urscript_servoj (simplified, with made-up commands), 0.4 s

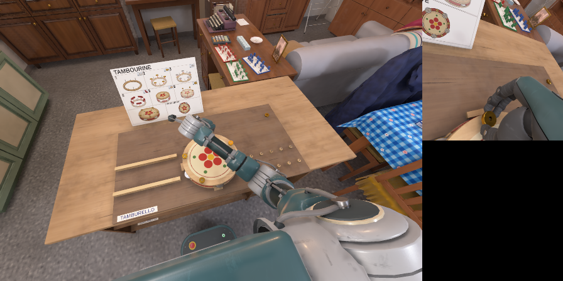R joints 26 14 -39 92 -10 -95 76, 557 -101 79, 0 1 -100, 74 -67 -1, 17, tips 16 31 124, 24 63 125, 6 63 125, -10 43 56, -22 42 51. Torso joints 815. Base. Camera 121 -21 723, 52 -14 -84, -27 -96 0
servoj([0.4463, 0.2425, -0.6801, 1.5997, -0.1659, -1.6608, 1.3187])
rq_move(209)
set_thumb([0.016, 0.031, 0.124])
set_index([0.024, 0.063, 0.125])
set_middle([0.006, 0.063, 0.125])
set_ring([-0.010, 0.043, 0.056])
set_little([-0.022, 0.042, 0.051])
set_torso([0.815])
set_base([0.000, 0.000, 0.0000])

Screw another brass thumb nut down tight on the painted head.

servoj([0.5072, 0.0441, -0.5806, 1.3757, -0.3509, -1.9034, 1.6622])
rq_move(249)
set_thumb([0.018, 0.043, 0.120])
set_index([0.023, 0.056, 0.123])
set_middle([0.006, 0.057, 0.122])
set_little([-0.021, 0.042, 0.051])
set_base([0.000, 0.000, 0.0003])
